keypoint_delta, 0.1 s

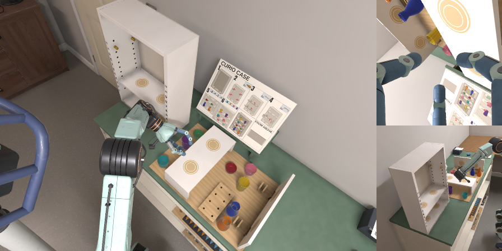R 41 863 481, 75 56 -35, 21 30 93, 50, tips 0 -33 147, 28 16 147, -29 17 147. Base. Camera 1071, 5 82 57, 100 -7 0

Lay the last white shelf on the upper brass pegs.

R544489481463522482491509486t500500499i500500500m500500500 B500500500
